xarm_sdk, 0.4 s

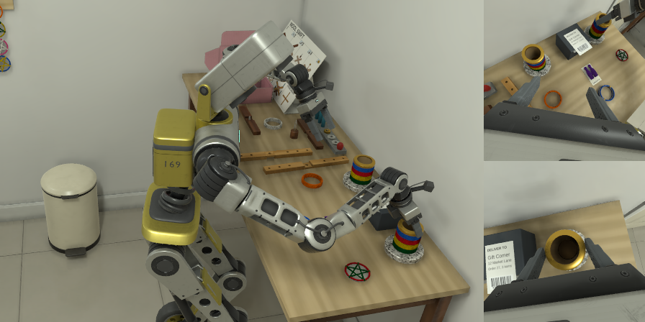R 645 -85 890, 49 15 -86, 28 -96 0, 76. L 411 234 1008, 53 -34 -78, -55 -84 0, 90. Base. Camera 16 -1391 1947, 7 83 -55, 100 -2 8
right.set_servo_cartesian([645.4, -85.2, 889.9, -179.7, -31.1, 16.4])
right.set_gripper_position(587)
left.set_servo_cartesian([411.4, 234.2, 1008.3, -179.9, -39.0, -33.2])
left.set_gripper_position(693)
base.move(0.0, 0.0, 0.0)

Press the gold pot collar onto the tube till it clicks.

right.set_servo_cartesian([645.2, -86.7, 896.5, -179.7, -29.7, 16.3])
right.set_gripper_position(506)
left.set_servo_cartesian([413.0, 234.2, 1007.9, -180.0, -38.9, -33.1])
base.move(-0.2, 0.1, 0.0)
